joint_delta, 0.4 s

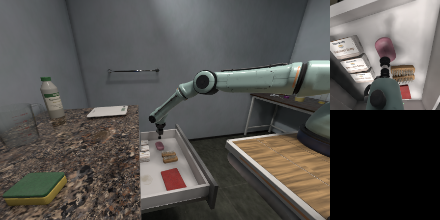R joints -38 90 13 45 -19 42 51, 845 383 78, 7 5 -100, 0 -100 -5, 40. Camera 43 502 587, 92 -18 -34, -20 -98 -1

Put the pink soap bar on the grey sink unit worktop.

R495531505466494504501460
